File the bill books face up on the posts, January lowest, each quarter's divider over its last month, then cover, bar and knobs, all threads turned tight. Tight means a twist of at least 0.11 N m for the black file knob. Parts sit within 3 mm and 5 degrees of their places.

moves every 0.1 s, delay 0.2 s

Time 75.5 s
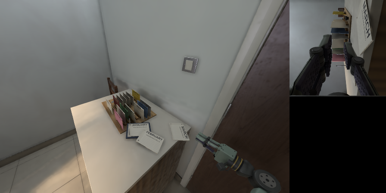C530 R577619339438500578507600506027e564646221

R500500500521500474540
R500500500527500465540
R500500501532500459540e492510512
R500500501534500457540
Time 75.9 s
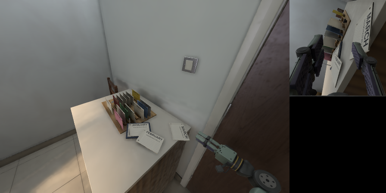C530 R577619338438500578537588530057e561649225

R500501500535500456540e493509510
R500500500534500457535
R500500500535500456500
R500500500534500457500e493506509
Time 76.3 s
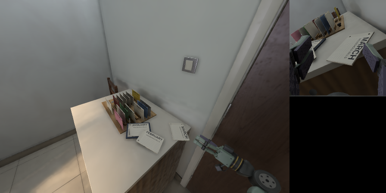C530 R577619339438500578577518561097e558653230

R498500500524500463500
R495499500504499475500
R489499501490500485500
R483499501485501488500
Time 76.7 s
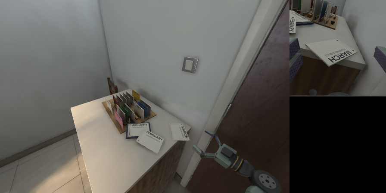C530 R577619339438505578571461558114e558653232

R477497501484501488500e520481489
R471496501483500487500e522477490
R467496502484500487500e523475495
R464495502484500488500
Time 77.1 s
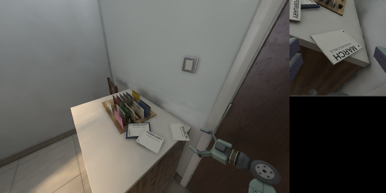C530 R569618339442532575564462566114e566645228

R460494502484501488500
R458494502485501488500
R457494502485500488500e530459518
R457494502484500488500e532451526
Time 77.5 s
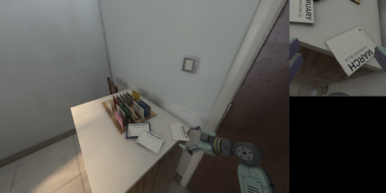C530 R554616340451559565559467574114e576634230

R458494502484500488500
R458495502484500488500
R462496502485501488500
R466497501485501487500
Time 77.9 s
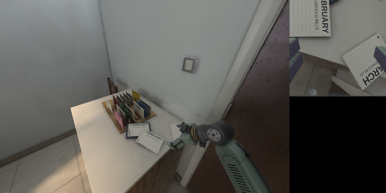C530 R534613341466582546553476581114e588613244

R470498501484500487500e504446554
R475499501484500488500e497450552
R481500500484500488500e492455547
R487502499484501488500e489452539
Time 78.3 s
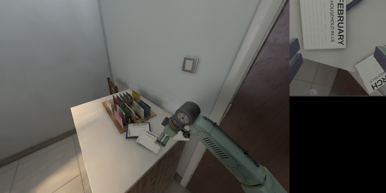C530 R522613341481594529550484585114e590591267

R493502500488501491500e490457525
R497501500494500495500e495475510
hold
hold
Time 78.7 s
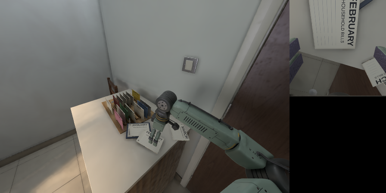C530 R517613341496599510550493587114e586575278

hold
R495516502500500501500
R491531505
R489537506500500501500
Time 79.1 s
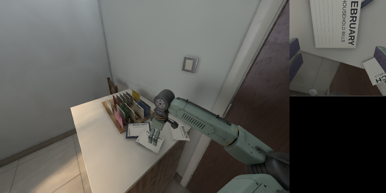C530 R517613341496599510549493587114e586575279

R492532505
R495526503e500511502
R497521502
R499515502
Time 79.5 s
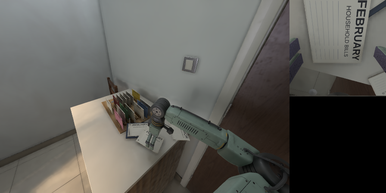C530 R513627343495599510549494587114e585583281

R499511501
R500506500
hold
hold
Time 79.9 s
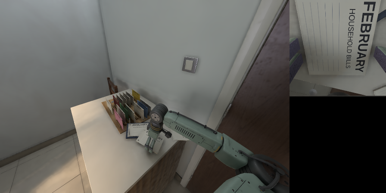C530 R513634344495599510549494587114e585585281

R500499500500500500486
hold
hold
hold
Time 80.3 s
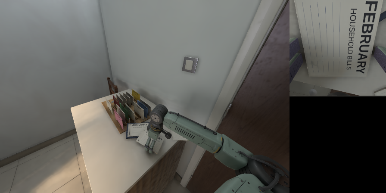C530 R513634344495599510549494587109e585585281

hold
hold
R500500501500500500494
R500495501
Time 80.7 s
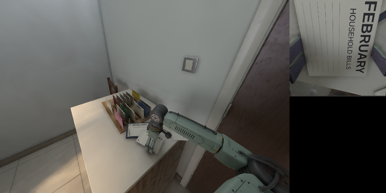C530 R513633344495599510549494587104e585585281

R500488500
R500479500
R500474500
R500482500
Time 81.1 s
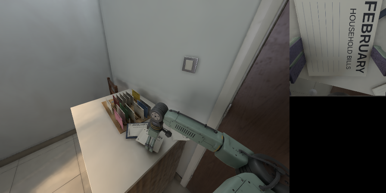C530 R513629344495599510549494587104e585583282

R500493500
hold
R500500500
R501500499500501500500
R506501497499507500500e503497494
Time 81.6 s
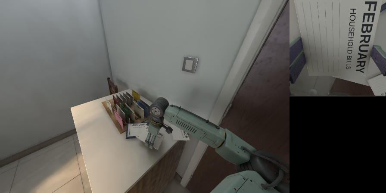C530 R513624344495599510549494587104e585581282

R512502495498514500500e504496491
R515502494498517500500e504497489
R516503494497517500500e504498489
R516503494497518500500
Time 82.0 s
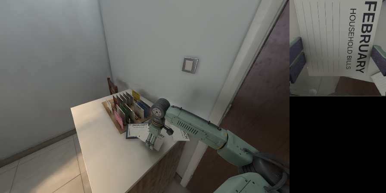C530 R517625342496600509563496578104e586580279

R516503494497518500500
R515503493497518499500
R515503494497518499500
R515503494498518500500
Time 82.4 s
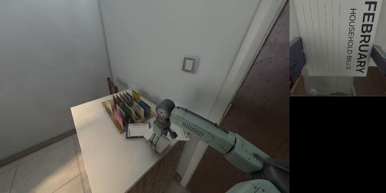C530 R523626340498600505581498559104e588580274

R515503494498518500500
R515503493497517500500e504495487
R515506494497517499500e504496488
R511513496498512499500
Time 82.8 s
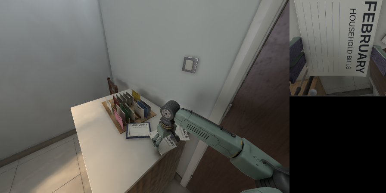C530 R529628337499600502593500536104e590579269

R505519498499507500500
R502517499
R500512499
R500506500
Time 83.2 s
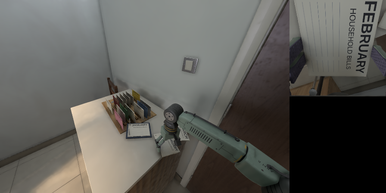C530 R533634336500600500597500524104e590582267

R500502500500500500510
R500502500500500499509
hold
hold
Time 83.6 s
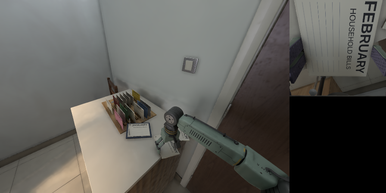C530 R533636336499600500597501524105e590583267

R500497501
R498488502501499500500
R494477503501496500500
R485466506500491500500e495480516
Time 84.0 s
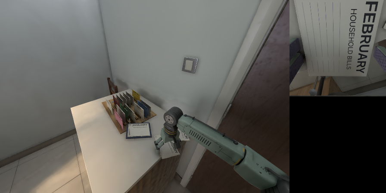C530 R532634336500600500597500525113e590582267

R477458511500486500482e490476527
R472455513500483500500e487465528
R471458514501483500500e484459525
R469465514501482500500e482467527
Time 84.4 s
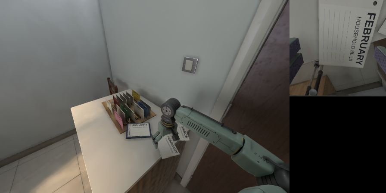C530 R525620339500600501592500539111e587572276

R468475514501481500500e482484530
R468485516501480500500e482494532
R468492516501481500500e481496531
R468496515501481500500
